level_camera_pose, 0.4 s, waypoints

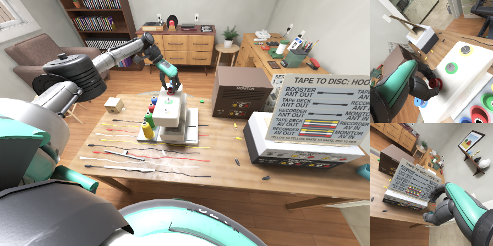R 475 100 62, 5 99 13, 33 -14 93, 44, tips 16 17 125, 24 76 125, 6 76 125, -10 40 66, -21 39 59. L -82 379 547, -1 100 1, -92 -1 38, 26, tips 17 -25 125, 24 -64 125, 6 -67 125, -10 -42 56, -22 -42 51. Base. Head 20 48. Camera 644, -1 77 64, 100 2 0
R619525266505599513533486593044t500500500i500500500m500500500r500500500l500500500 L479595387499600501408499538026t500500500i500500500m500500500r500500500l500500500 B500500500 E500500

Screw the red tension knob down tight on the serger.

Rr500500499 L480595387499600501401499515029t499500500i500496500m500498500r500501502l500501501
